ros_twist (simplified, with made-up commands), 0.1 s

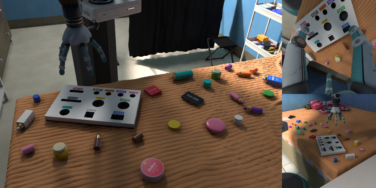R 539 -376 927, 0 1 -100, 76 -64 0, 158, tips 0 -90 147, 85 -28 147, 53 73 147, -53 73 147, -85 -28 147. Base. Camera 1352 -712 1398, -64 50 -59, 61 79 1

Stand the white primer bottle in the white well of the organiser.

twist: {linear: {x: -0.034, y: -0.139, z: -0.011}, angular: {x: 0.04, y: 0.03, z: -1.13}}
gripper: {position: 0.158}
thumb: {thumb_x: 0.000, thumb_y: 0.000, thumb_z: 0.000}
index: {index_x: 0.000, index_y: 0.000, index_z: 0.000}
middle: {middle_x: 0.000, middle_y: 0.000, middle_z: 0.000}
ring: {ring_x: 0.000, ring_y: 0.000, ring_z: 0.000}
little: {little_x: 0.000, little_y: 0.000, little_z: 0.000}
cmd_vel: {linear: {x: 0.000, y: 0.000}, angular: {z: 0.00}}
